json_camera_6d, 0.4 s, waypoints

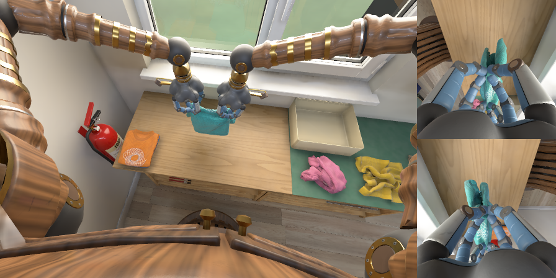R 87 -112 811, -6 45 89, -81 50 -31, 1, tips 0 -6 178, 8 4 179, -2 15 178, -19 0 175. L -75 -135 822, 7 47 88, -58 -70 42, 11, tips 0 16 173, 12 0 171, 0 -14 172, -14 1 173. Base. Camera 1794, 0 -47 -88
{"right": {"position": [0.087, -0.112, 0.811], "rotation": [0.582, 0.741, -0.335, -0.811, 0.496, -0.311], "gripper": 0.001, "thumb": [0.000, -0.006, 0.178], "index": [0.008, 0.004, 0.179], "middle": [-0.002, 0.015, 0.178], "ring": [-0.019, 0.000, 0.175]}, "left": {"position": [-0.075, -0.135, 0.822], "rotation": [-0.814, 0.536, -0.225, -0.577, -0.698, 0.423], "gripper": 0.011, "thumb": [0.000, 0.016, 0.173], "index": [0.012, 0.000, 0.171], "middle": [0.000, -0.014, 0.172], "ring": [-0.014, 0.001, 0.173]}, "base": [0.000, 0.000, 0.000]}

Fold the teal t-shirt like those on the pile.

{"right": {"position": [0.086, -0.113, 0.807], "rotation": [0.582, 0.740, -0.338, -0.810, 0.495, -0.313], "gripper": 0.000, "thumb": [0.000, 0.019, 0.160], "index": [-0.029, 0.000, 0.149], "middle": [0.000, -0.022, 0.151], "ring": [0.008, 0.000, 0.157]}, "left": {"position": [-0.077, -0.135, 0.819], "rotation": [-0.814, 0.535, -0.228, -0.577, -0.697, 0.425], "gripper": 0.000, "thumb": [0.000, 0.002, 0.164], "index": [-0.008, 0.000, 0.158], "middle": [0.000, 0.007, 0.158], "ring": [0.008, 0.000, 0.158]}, "base": [0.000, 0.000, 0.000]}
